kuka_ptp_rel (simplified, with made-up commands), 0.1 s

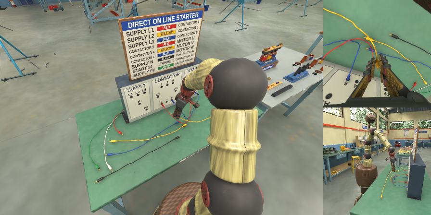R joints 25 4 27 99 12 45 -65, 535 -191 120, 14 9 -98, -52 86 1, 12. Torso joints 170. Base. Head -25 46. Camera 49 155 803, 62 -30 -72, -43 -90 0

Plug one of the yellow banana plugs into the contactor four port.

PTP_REL {A1 -1.19, A2 1.44, A3 -0.55, A4 -1.56, A5 -2.10, A6 -1.00, A7 10.10}
GRIP(6.6)
